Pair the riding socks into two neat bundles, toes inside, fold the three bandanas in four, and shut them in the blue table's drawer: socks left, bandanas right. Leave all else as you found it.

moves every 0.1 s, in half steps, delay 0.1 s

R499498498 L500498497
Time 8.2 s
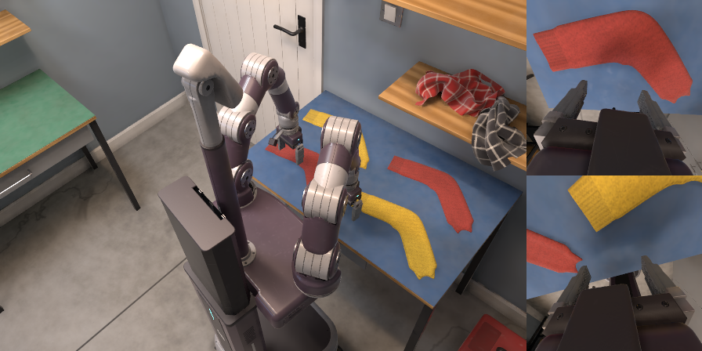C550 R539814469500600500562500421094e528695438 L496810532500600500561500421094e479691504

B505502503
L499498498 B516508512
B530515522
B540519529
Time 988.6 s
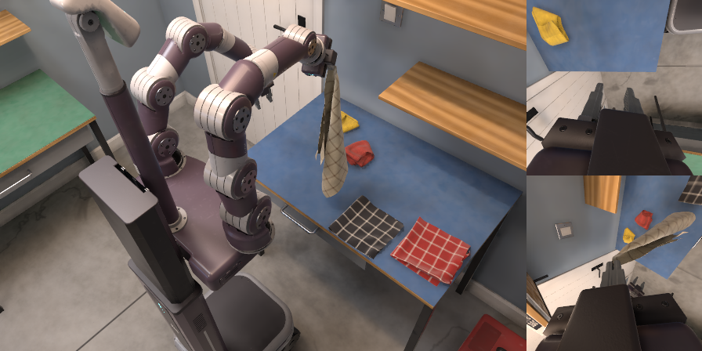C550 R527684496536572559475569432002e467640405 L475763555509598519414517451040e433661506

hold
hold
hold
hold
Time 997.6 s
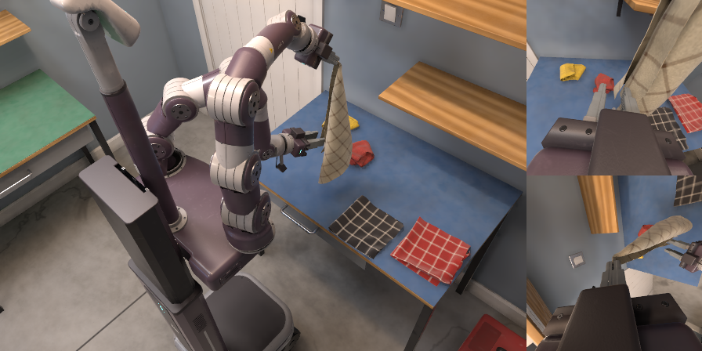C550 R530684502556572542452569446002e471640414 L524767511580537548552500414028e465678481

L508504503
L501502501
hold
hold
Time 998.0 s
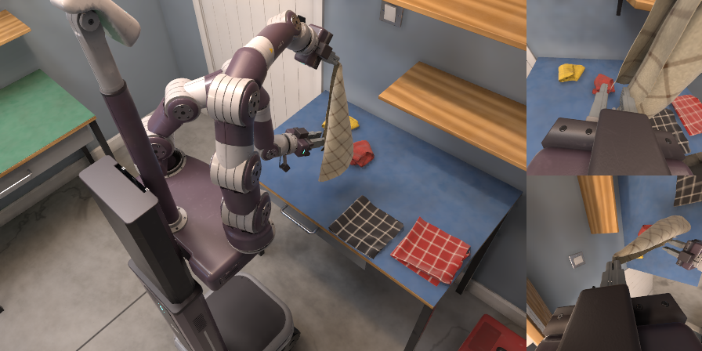C550 R530684501556572542452569446002e471640414 L525768512580537548551500414025e466679481

hold
hold
hold
hold
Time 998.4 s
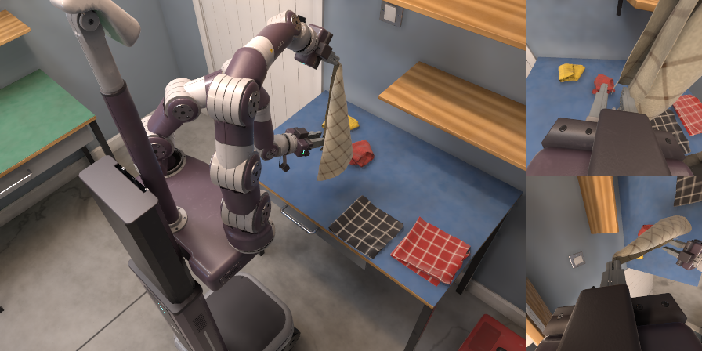C550 R530684501556572542452569446002e471640414 L525768512580537548551500414025e466679481

hold
hold
hold
hold
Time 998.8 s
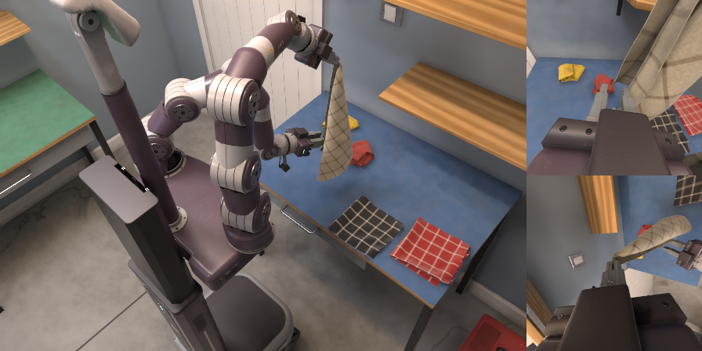C550 R530684501556572542452569446002e471640414 L525768512580537548551500414025e466679481

hold
hold
hold
hold
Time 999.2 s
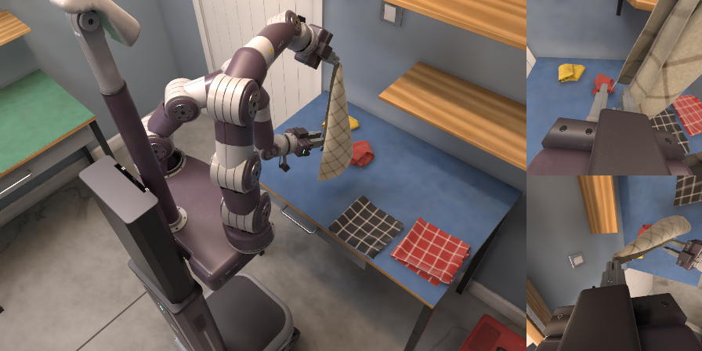C550 R530684501556572542452569446002e471640414 L525768512580537548551500414025e466679481

hold
L498498504500500500503
L500498508500500500495
L501500510
L504500510
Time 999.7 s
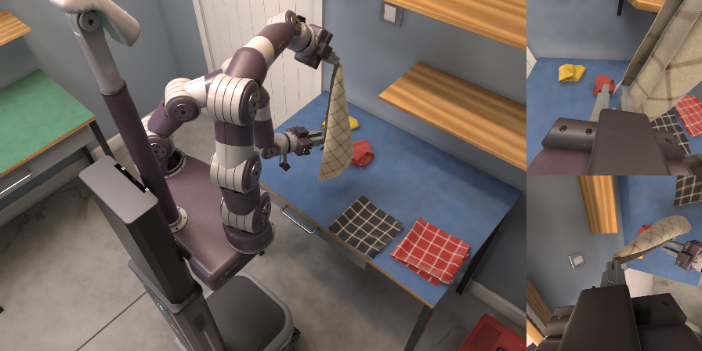C550 R530684502556572542452569446002e471640414 L526768513579538548551500414020e466679482

L505500509
L507502507
L507500505
L504500502
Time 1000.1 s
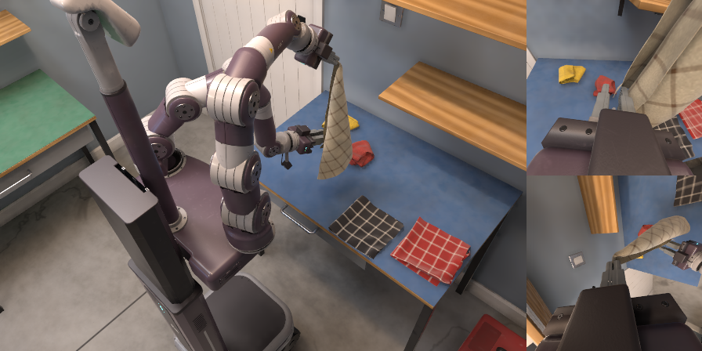C550 R530684501556572542452569446002e471640414 L528769515579538548551500414020e466680484

hold
hold
hold
hold
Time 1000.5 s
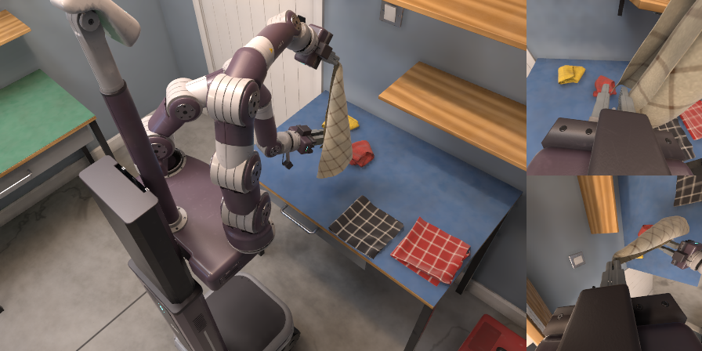C550 R530684501556572542452569446002e471640414 L528769515579538548551500414020e466681484

hold
hold
hold
hold
hold
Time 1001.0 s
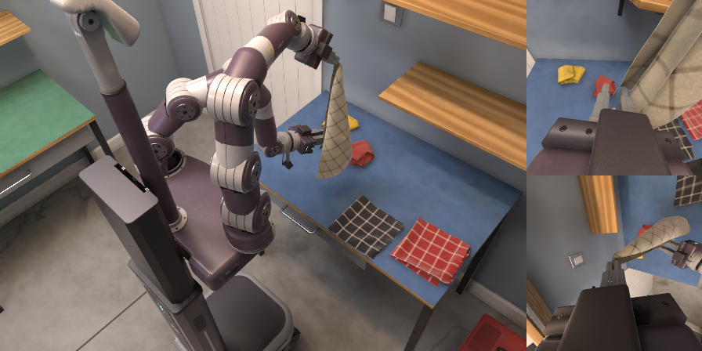C550 R530684501556572542452569446002e471640414 L528769515579538548551500414020e466681484

hold
hold
hold
hold
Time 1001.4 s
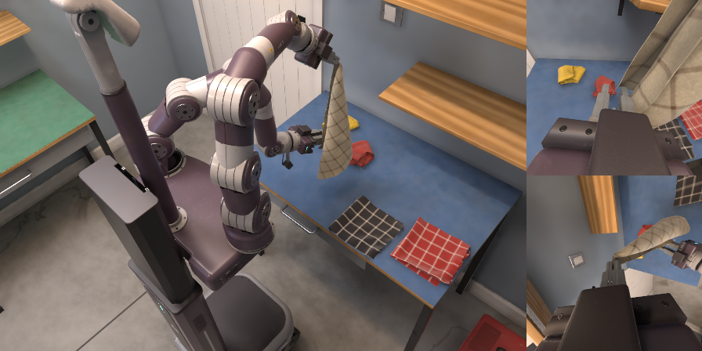C550 R530684501556572542452569446002e471640414 L528769515579538548551500414020e466681484

hold
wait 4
L504498499
L510500499
L514502504
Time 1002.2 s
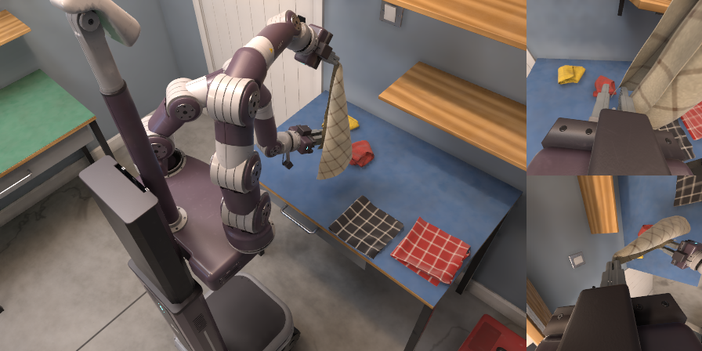C550 R530684501556572542452569446002e471640414 L529769515579538548551500414020e467681484

L514502509
L507500507
L501498501
hold
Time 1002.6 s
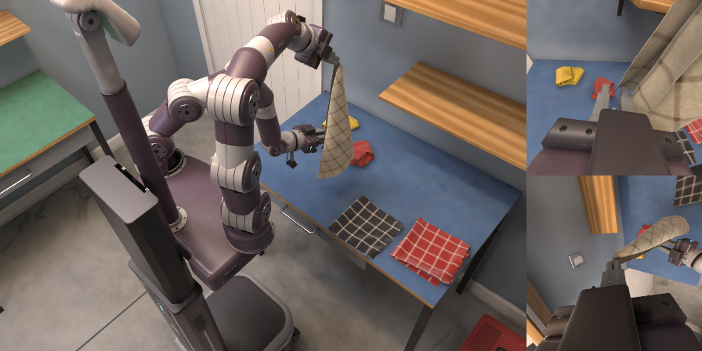C550 R530684502556572542452569446002e471640414 L531770517579538548551500414020e467682485

L497498500500500500480
hold
hold
hold
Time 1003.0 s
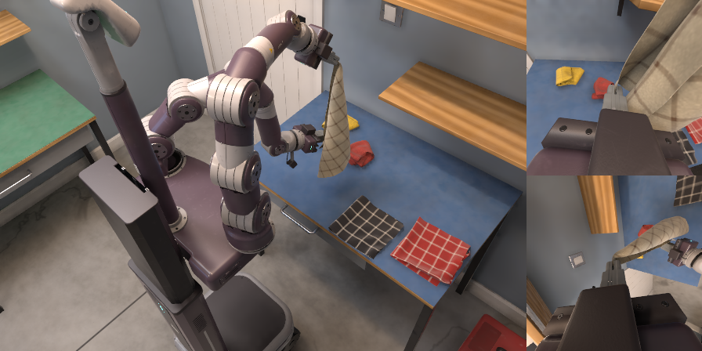C550 R530684501556572542452569446002e471640414 L531770517579538548551500414002e467682485

L499498499
hold
hold
hold
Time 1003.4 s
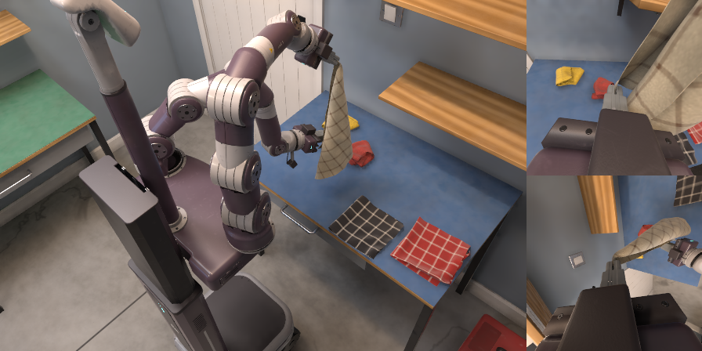C550 R530684501556572542452569446002e471640414 L531770517579538548551500414002e467682485

hold
hold
hold
hold
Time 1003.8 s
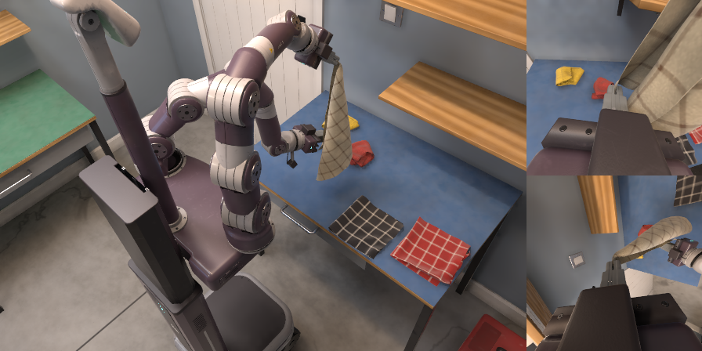C550 R530684502556572542452569446002e471640414 L531770517579538548551500414002e467682485

hold
hold
hold
hold
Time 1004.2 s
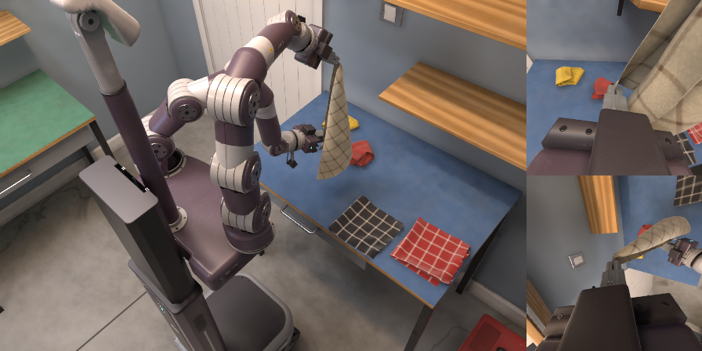C550 R530684501556572542452569446002e471640414 L531770517579538548551500414002e467682485

hold
hold
hold
hold
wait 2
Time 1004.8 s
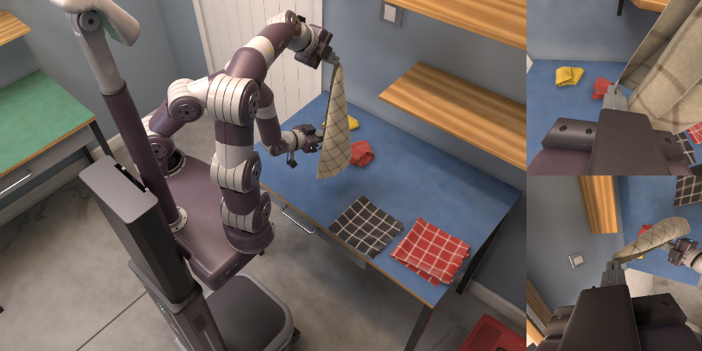C550 R530684501556572542452569446002e471640414 L531770517579538548551500414002e467682485

hold
hold
hold
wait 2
R497498500499494499500 L494494500500504500500
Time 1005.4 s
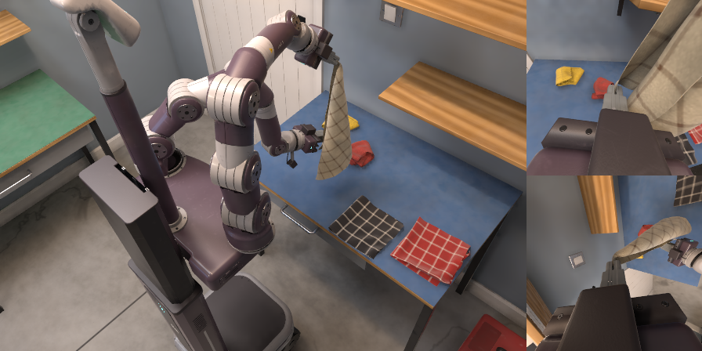C550 R530684501556572542452569446002e471640414 L531770517579538548551500414002e467682485

R499498499495486497500 L494490500500506500500
R499498499490478492500 L493486501499510501500
R499500499489474491500 L490482504498512504500
R499500499489472491500 L487478504498514504500
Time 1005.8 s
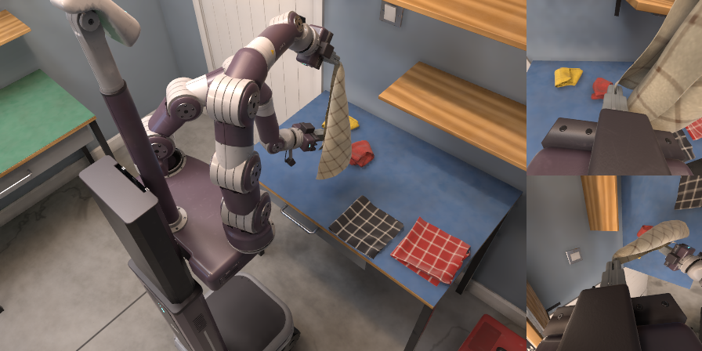C550 R531685502553572545462568437002e471640413 L530768517582539543547500411002e465678487

R499500499486472491500 L487478504500514503500
R499500499486470491500 L488480505499514501500
R500500500486470491500 L488480505497514503500
R501502499488470489500 L487480506498514504500
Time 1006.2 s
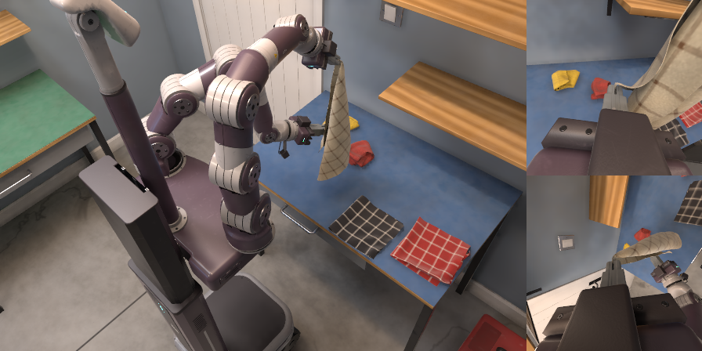C550 R531685501548573549482563424002e471640412 L528764518585541534537500407002e460673492

R500502497489472491500 L485478508498514504500
R499502499489472491500 L484478506498514504500
R499502499486470491500 L485476508500514503500
R499502499486470491500 L485476508500514503500
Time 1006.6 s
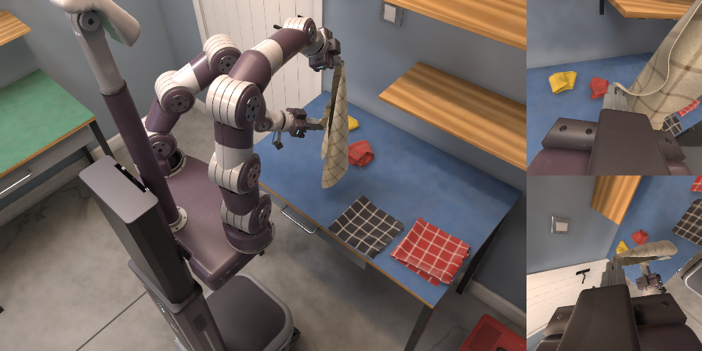C550 R532686501542574552504556417002e472640412 L525759520586544525528501404002e454668496

R500502500488470489500 L485478511498514504500
R501504499486472488500 L485476511498514504500
R500506497486472488500 L482476510501514504500
R500506497486472488500 L482472513505516506500
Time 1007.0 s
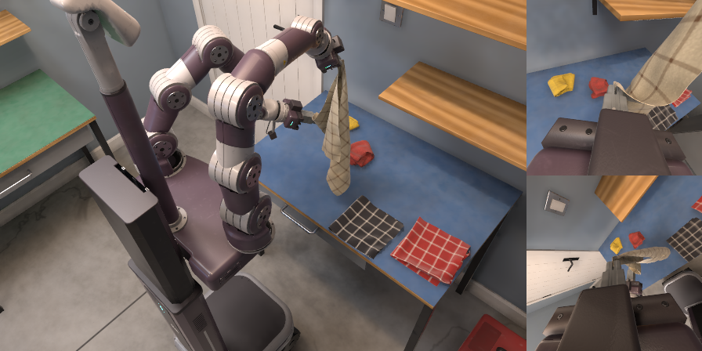C550 R532687501537576553527546415002e473640413 L522754522587547516518501402002e448663499

R500504497485474486500 L482470513507516507500
R501506499485474486500 L481468515507514507500
R501508499487474485500 L478468517507514507500
R503510497487474485500 L478466520507514507500
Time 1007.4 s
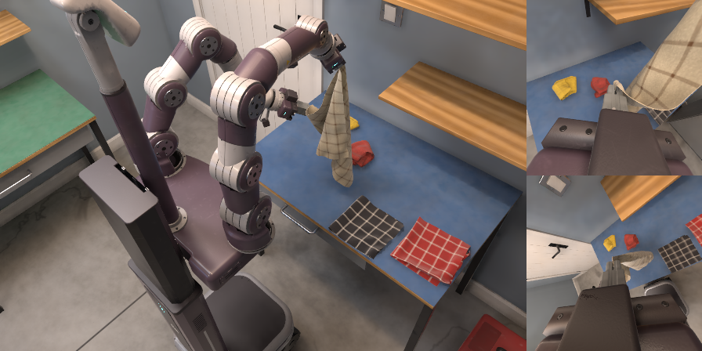C550 R533689501533579552548533419002e474641415 L518748525586551509506507400002e440658501

R503512497485474486500 L478466520510514508500
R501512499485474486500 L476464519510514508500
R501512499487474485500 L475466520507514507500
R501514499487474485500 L475466523507514507500
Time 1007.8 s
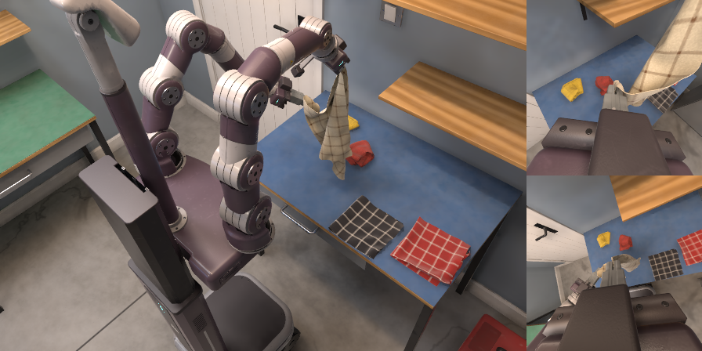C550 R534692501532581550566519427002e475641416 L513741530583555504496513401002e433653501

R501514499487476485500 L478468520507514507500
R501508499492484491500 L485480511
L494492503
L499498499
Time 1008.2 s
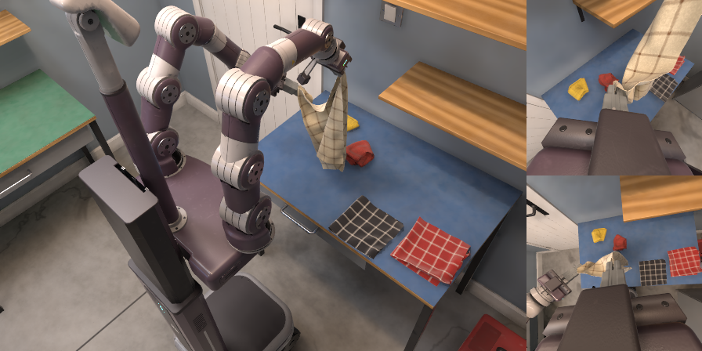C550 R534694501531582548577508437002e476641417 L509736534581559500488516402002e429651501

hold
hold
hold
hold
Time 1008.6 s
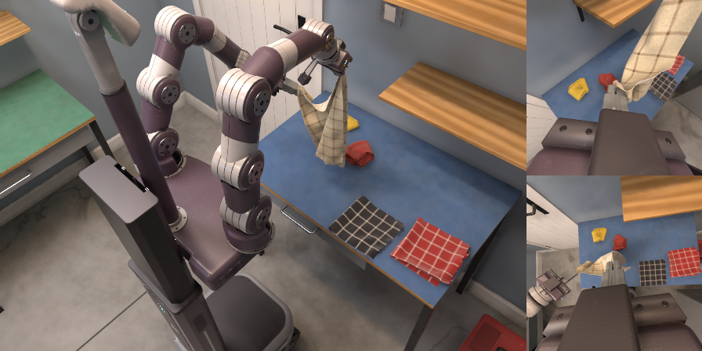C550 R535694501531582548577508437002e476641417 L509736534581559500488516402002e429651501

L499498496
L499498496503502500500
hold
L499498499500500500500
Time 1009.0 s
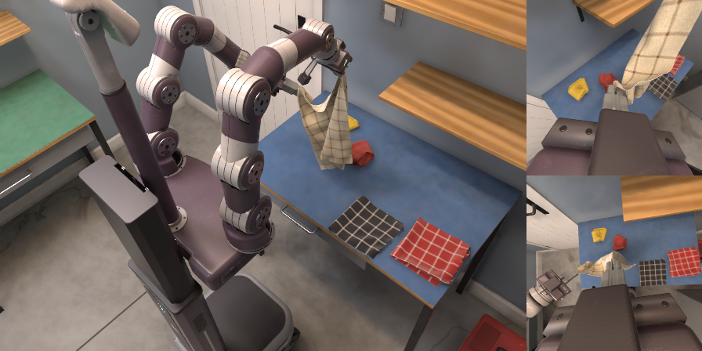C550 R535694501531582548577508437002e476641417 L509736533581559500487517402002e429651501

hold
hold
hold
hold
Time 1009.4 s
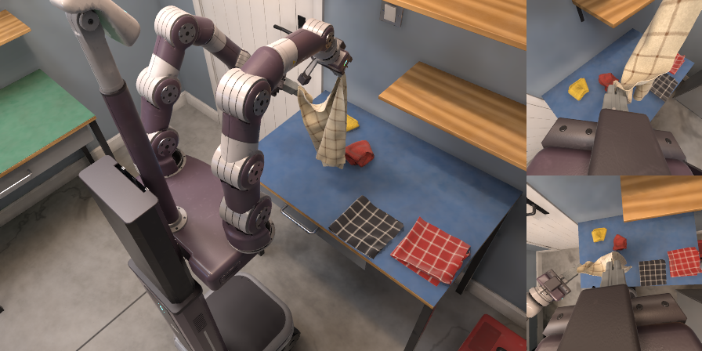C550 R535694501531582548577508437002e476641417 L509736533581559500488516402002e429651501

R499500499499498499500 L497496500500502500500
R503506497492488494500 L490486509503506503500
R506514497486476488500 L482476519505510506500
R504518499485472486500 L478474523507514507500
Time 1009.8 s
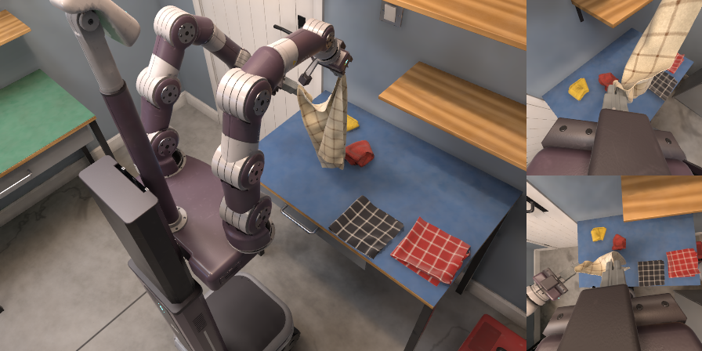C550 R535695501531583547581503441002e477642418 L507734535580560498485518403002e427650501

R504518499487474485500 L475478523508514509500
R504518499487474485500 L476484521508514509500
R504518499485474486500 L476488519508514509500
R504518499485474486500 L479492519508514506500
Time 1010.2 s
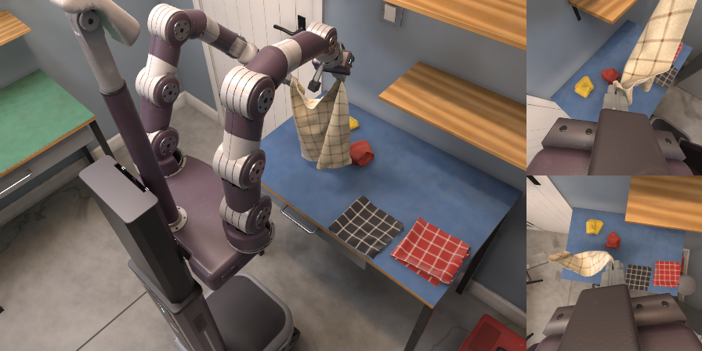C550 R536700501530584544591489460002e479642421 L502730540575565494473522406002e425649502

R504518499486472488500 L481496517508512506500
R504522499486472491500 L483498518508510503500
R506522500486472494500 L483498518508508503500
R506524500486470494500 L485500519508506503500
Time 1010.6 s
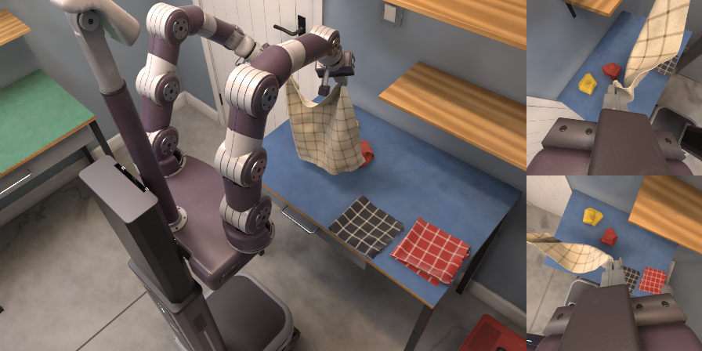C550 R538705502528587541596478481002e481643424 L498730545572569491465526410002e424649504

R506526500486470494500 L485500519508506503500
R507528502486470494500 L485500519510508502500
R507530502486472494500 L486500520510508502500
R507530502486472494500 L488502519510508505500
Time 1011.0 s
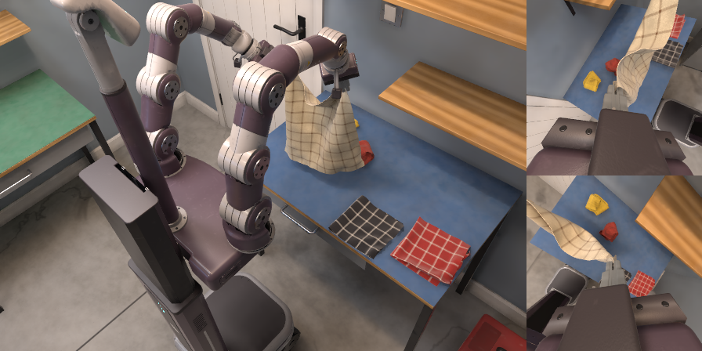C550 R540711503523590537596473506002e485645428 L495730549570571492459531414002e423650506

R508532503486470494500 L489502521508506503500
R510534502486470494500 L489502521508506503500
R510534502486472494500 L490504519508508503500
R510536502486472494500 L490504519510508502500
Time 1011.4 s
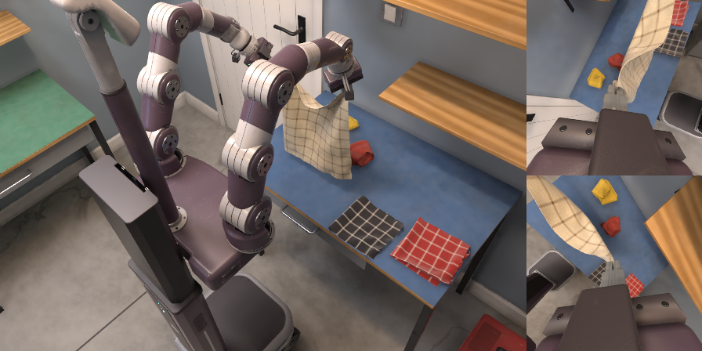C550 R542719504520593532591470530002e489648433 L493731554568573493454535418002e423652509

R511538503486470494500 L490506519510506502500
R512538505486470494500 L492506521508506503500
R511538503486472494500 L492506521510506505500
R511536503489474494500 L493508519508506503500
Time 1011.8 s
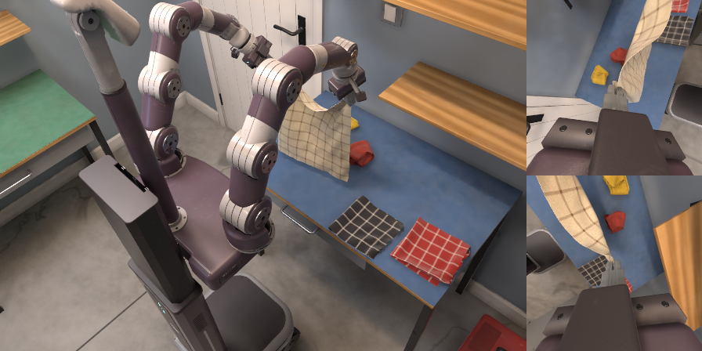C550 R545727505517595526580471552002e494652438 L491733559565575494449539423002e424653512

R510532502490476495500 L495508515507506502500
R507524502493482495500 L497506511507504502500
R503516500495488497500 L497502505504502502500
R500506497 L497500500503502500500
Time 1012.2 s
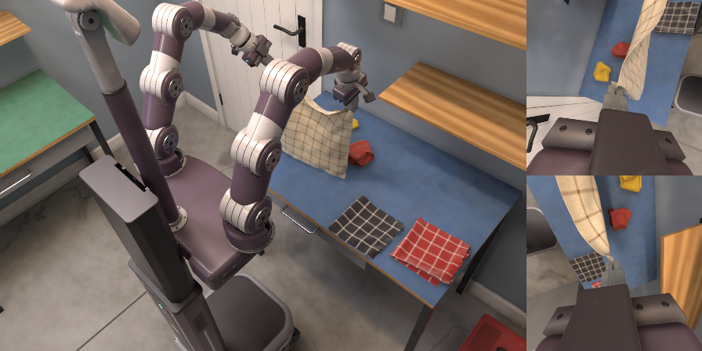C550 R546734506517596522570472565002e496655441 L490734563564577495445541427002e424654513

R500500497499498499500 L499498499
hold
hold
hold
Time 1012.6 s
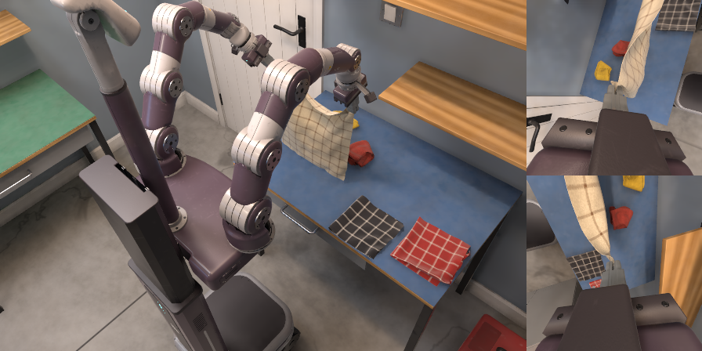C550 R547735506517596521568473568002e497655442 L490735563564577496445542428002e424655514

hold
hold
R500498497
hold
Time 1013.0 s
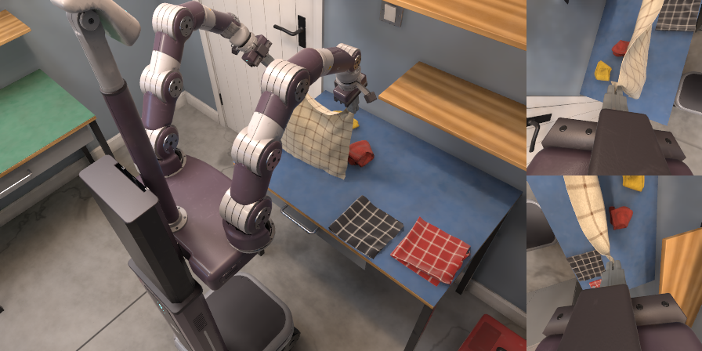C550 R547735506517596521568473568002e497655442 L490735563564577496445542428002e424655514

hold
R499498496
hold
hold
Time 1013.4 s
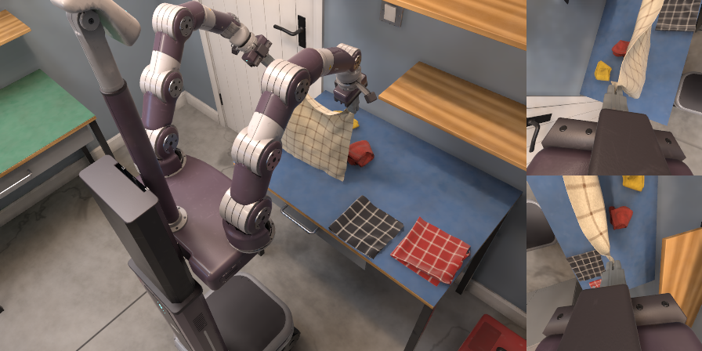C550 R547735506517596521568473568002e497655442 L490735563564577496445542428002e424655514

hold
hold
hold
hold
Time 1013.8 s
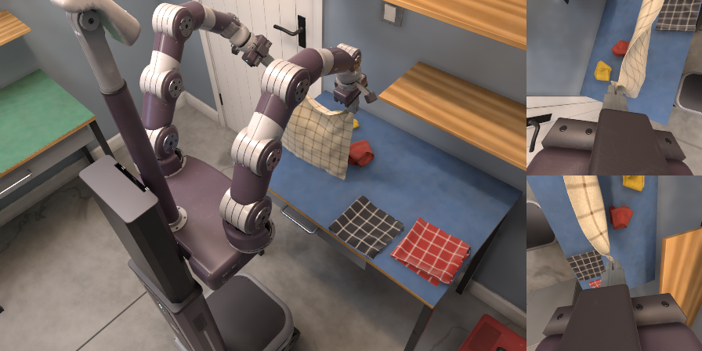C550 R547735506517596521568473568002e497655442 L490735563564577496445542428002e424655514

hold
hold
hold
hold
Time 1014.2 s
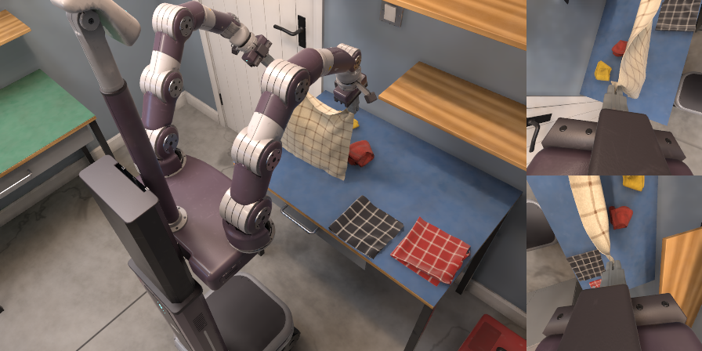C550 R547735506517596521568473568002e497655442 L490735563564577496445542428002e424655514

hold
hold
R500492497 L497492500
R502486496501500499500 L496486501
R502478493503500497500 L496478501500502500500
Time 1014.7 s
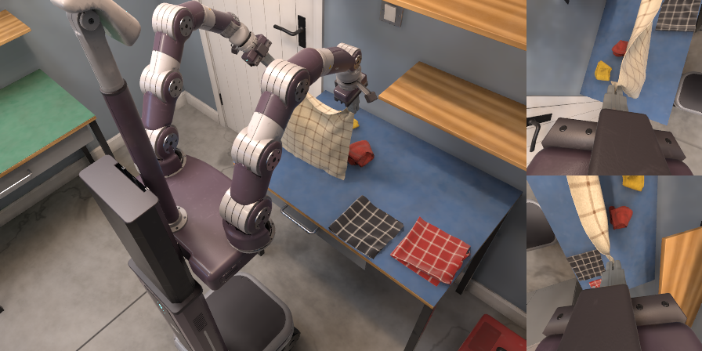C550 R547733506518596521568472568002e496655442 L490733563564577496445542428002e424654513

R503474492 L493474501
R503474492501500499500 L493474501
R505478493503500497500 L494478503
R503482495 L497482503
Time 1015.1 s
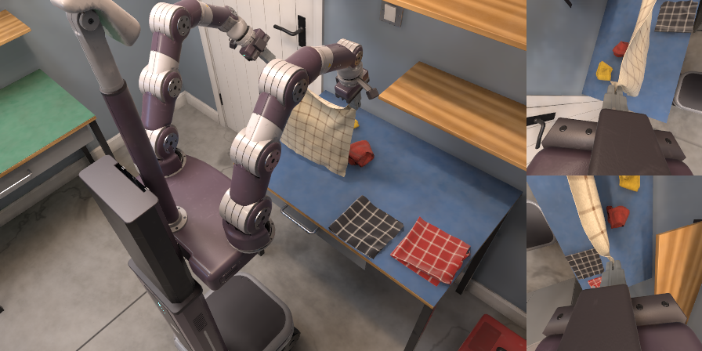C550 R548728504519595523568470567002e495653439 L489728564564577495444542428002e423653512

R502488496 L499488501
L499494499
hold
hold
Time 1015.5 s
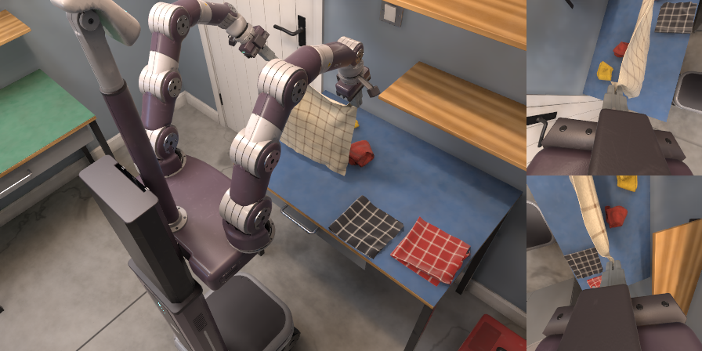C550 R549727504519595523568470567002e495653439 L489727565564577495444542428002e422653512

hold
hold
hold
hold
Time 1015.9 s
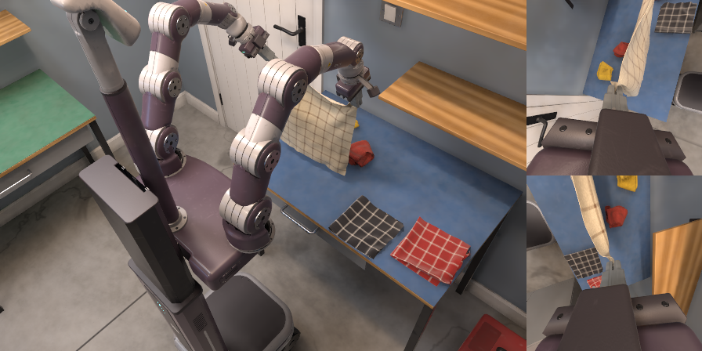C550 R549727504519595523568470567002e495653439 L489727564564577495444542428002e422653512

hold
hold
hold
hold
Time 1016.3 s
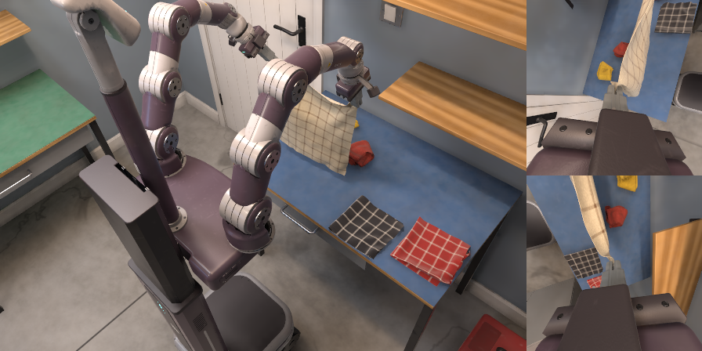C550 R549727504519595523568470567002e495653439 L489727564564577495444542428002e422653512

hold
hold
hold
L497496500504500504500
R499496499 L496496501508498506500
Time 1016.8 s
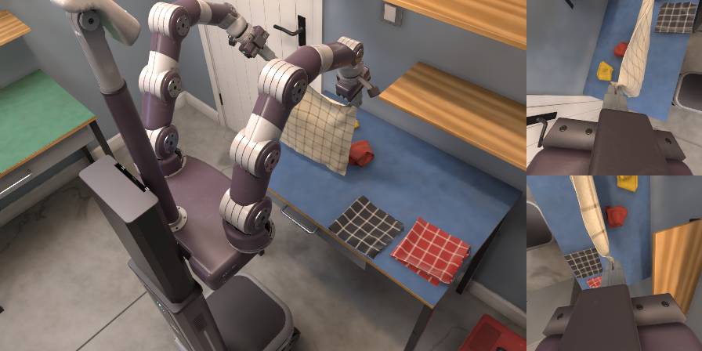C550 R549727504519595523568470567002e495653439 L488727565563578496444542429002e422653512

R499496496 L496496501514496509500
R499496496501498499500 L494496503518494511500
R499496496 L493496501519494512500
R500494497 L493496501516494512500
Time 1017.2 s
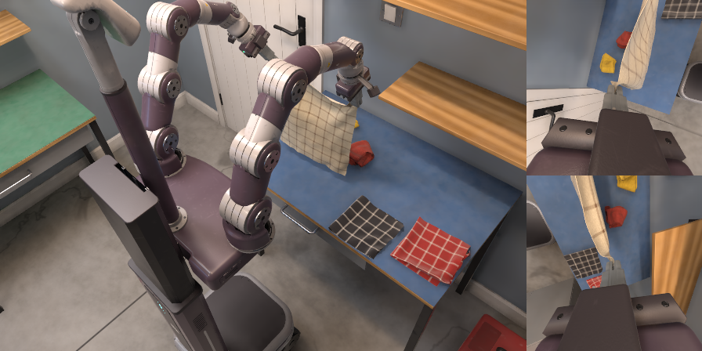C550 R549727504520595524567469567002e495652438 L487727566557582507443546431002e422650507

L493496504516494512500
L494494505518494514500
R500496497 L493496504516496512500
L493496501515496511500
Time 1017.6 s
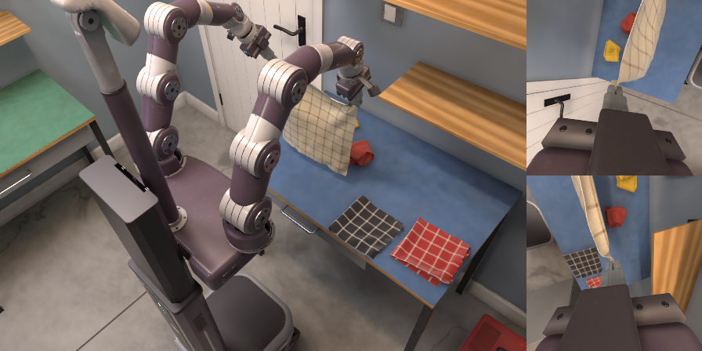C550 R549726504520595524567469567002e495652438 L486726567548585519442548435002e422648503

R497496497 L494496500512496508500
L497496500507498505500
L497498500504500502500
L499498499
